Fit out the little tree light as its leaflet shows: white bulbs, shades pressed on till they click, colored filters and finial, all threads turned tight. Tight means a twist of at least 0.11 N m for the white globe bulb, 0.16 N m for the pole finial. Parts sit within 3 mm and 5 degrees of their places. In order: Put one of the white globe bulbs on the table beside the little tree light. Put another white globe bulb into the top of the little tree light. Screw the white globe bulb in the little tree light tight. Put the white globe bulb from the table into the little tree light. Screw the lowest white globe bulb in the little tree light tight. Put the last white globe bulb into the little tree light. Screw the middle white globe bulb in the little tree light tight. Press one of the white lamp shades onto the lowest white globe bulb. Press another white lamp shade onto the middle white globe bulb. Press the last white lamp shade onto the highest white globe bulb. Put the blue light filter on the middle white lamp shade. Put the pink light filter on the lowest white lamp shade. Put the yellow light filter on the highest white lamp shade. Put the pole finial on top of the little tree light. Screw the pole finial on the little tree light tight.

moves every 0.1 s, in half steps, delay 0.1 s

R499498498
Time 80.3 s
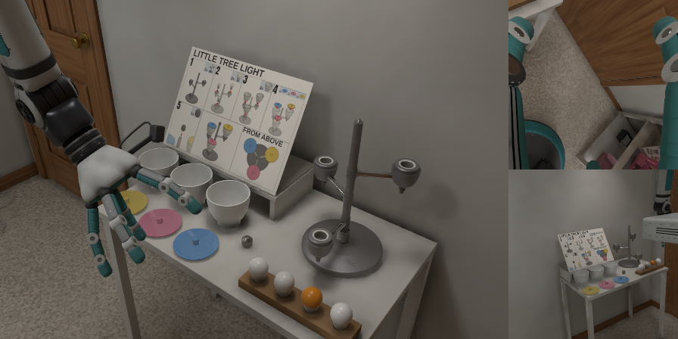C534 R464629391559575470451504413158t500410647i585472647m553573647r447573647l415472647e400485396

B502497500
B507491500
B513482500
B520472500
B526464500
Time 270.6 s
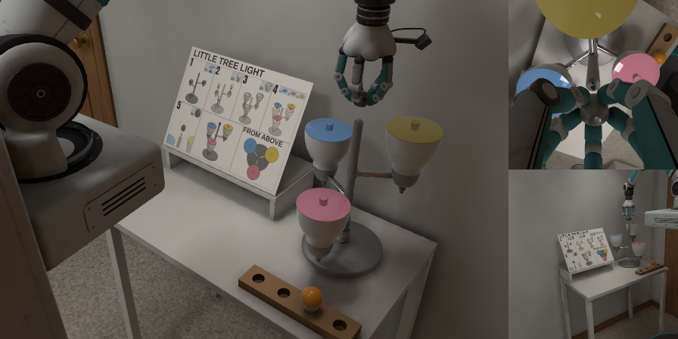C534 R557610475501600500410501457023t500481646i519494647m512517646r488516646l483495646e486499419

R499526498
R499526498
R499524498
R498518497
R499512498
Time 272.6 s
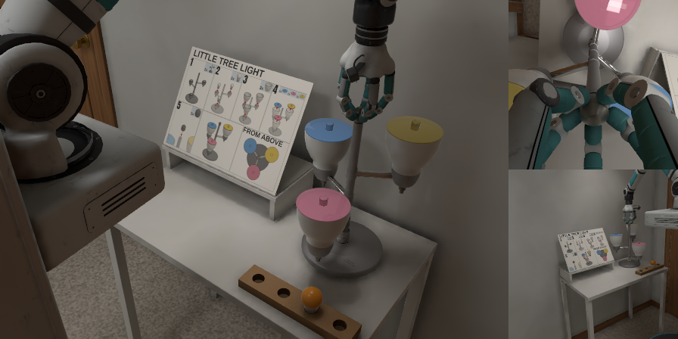C534 R557619475500600500492500600023t500481646i518493647m512516646r489516646l483494646e489503421

R497502499500602500500
R497502499500602500500
R497502499500600500500
R497502499500600500500
R498502501502602499500
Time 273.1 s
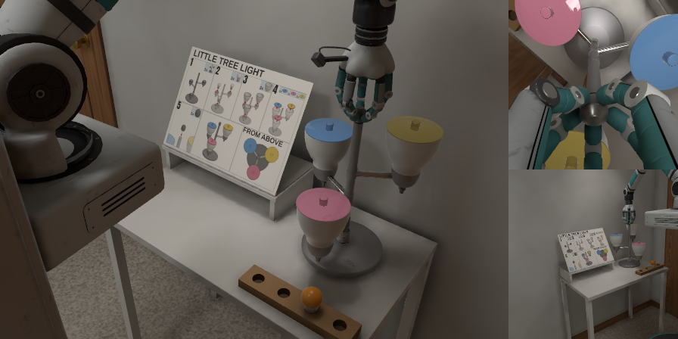C534 R557619474500600500571500571023t500481646i518493647m512516646r489516646l483494646e489503421

R500502500502602499500
R500502500500602500500
R500502500500602500500
R500502500500600500500
R499502498500600500500
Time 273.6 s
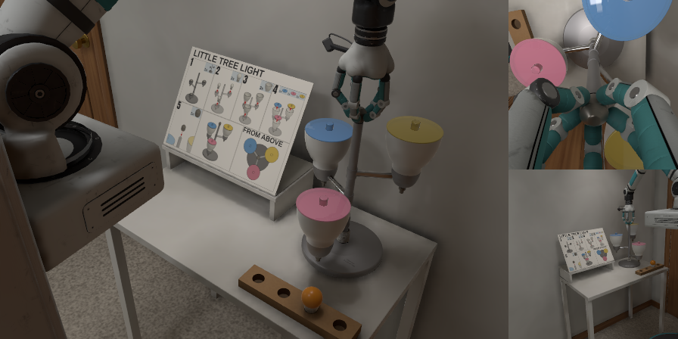C534 R557619475500600500596500473023t500481646i518493647m512516646r488516646l483494646e489503421

R499502498502602499500
R499502498502602499500
R499502498500602500500
R501502497500602500500
R501502497500602500500
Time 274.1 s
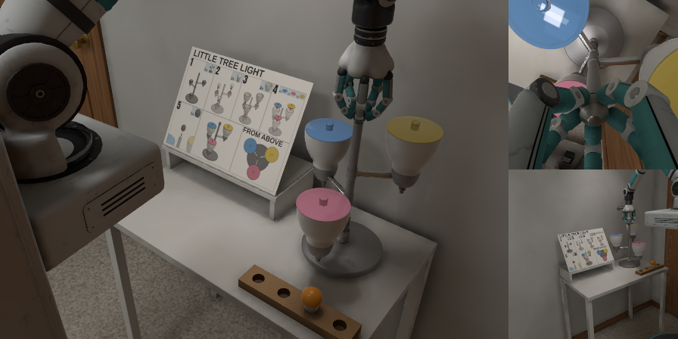C534 R557619475500600500542500409023t500481646i518494647m512516646r488516646l483494646e488502421

R501500497500600500500
R501500497500600500500
R499500498500602500500m492492495
R498500497500576500500
R498500497500534500500
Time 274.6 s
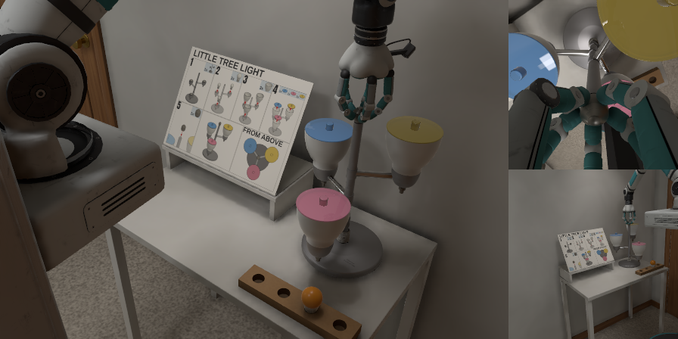C534 R557619475500600500443500418023t500481646i518494647m512516646r488516646l483494646e488502421

hold
hold
R498500497500498500500t500506497i491503495m494494496r505494496l509502495
R498500497500496500500t500502499i497501499m498498499r502498499l503501499
R498500497500494500500t500499500i501500500m500501500r500501500l499500500
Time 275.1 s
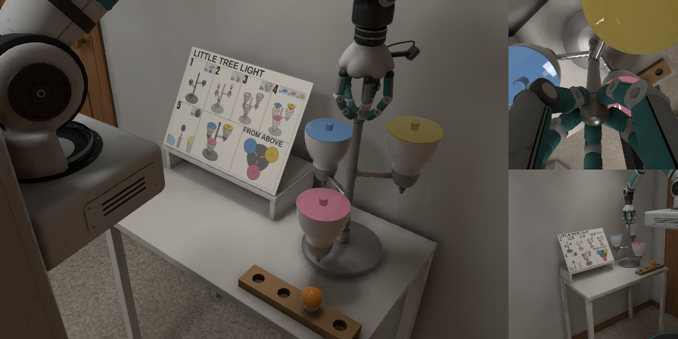C534 R557619475500600500438500422023t500481646i519494647m512516646r488516646l483494646e488502421

R501500497500494500500r500501500
R501500497500490500500t500499500i501500500m501501500r500501500l499500500
R499500498500478500500m501501500r500501500l499500500
R499500498500448500500t500497500i503498500m503503500r498503500l497499500
R499498498500416500500i503498499r498503499l497499499
